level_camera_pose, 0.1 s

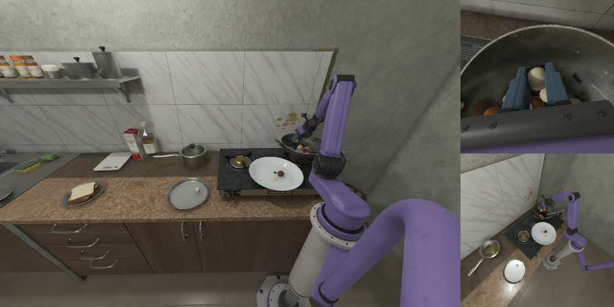R 428 454 897, -19 85 50, 94 0 35, 25. Camera 1448, 0 53 85, 100 0 0
R607614474481585550594500535025

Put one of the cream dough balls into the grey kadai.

R607619475481585550594500535025
